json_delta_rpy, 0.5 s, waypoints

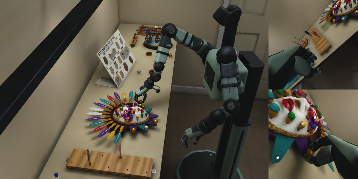R 518 -117 64, 1 1 -100, 100 7 1, 18, tips 12 24 104, 21 54 106, 5 54 105, -8 36 47. L 354 439 240, 0 1 -100, -98 18 0, 27, tips 13 -20 104, 18 -58 105, 3 -59 105, -10 -59 102. Base. Camera 708 1356 1249, -8 -80 -59, -99 11 -1

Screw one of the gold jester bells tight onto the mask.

{"right": {"position": {"x": 0.5, "y": 0.9, "z": 1.3}, "rotation": {"roll": 0.1, "pitch": 0.2, "yaw": -62.2}, "grip": 0.05, "thumb": {"thumb_x": 4.1, "thumb_y": 16.0, "thumb_z": -5.0}, "index": {"index_x": -2.2, "index_y": -11.4, "index_z": -3.6}, "middle": {"middle_x": 0.0, "middle_y": -6.0, "middle_z": -2.5}, "ring": {"ring_x": 0.0, "ring_y": -0.4, "ring_z": 0.3}}, "left": {"position": {"x": -0.7, "y": -0.5, "z": 0.4}, "rotation": {"roll": -0.1, "pitch": 0.0, "yaw": 0.0}, "thumb": {"thumb_x": 0.0, "thumb_y": 1.1, "thumb_z": 0.0}, "index": {"index_x": 0.0, "index_y": -0.4, "index_z": 0.0}, "middle": {"middle_x": 0.0, "middle_y": -0.1, "middle_z": 0.0}, "ring": {"ring_x": 0.0, "ring_y": -0.2, "ring_z": 0.6}}, "base": {"forward": -0.1, "left": -0.2, "turn_left": 0.0}}
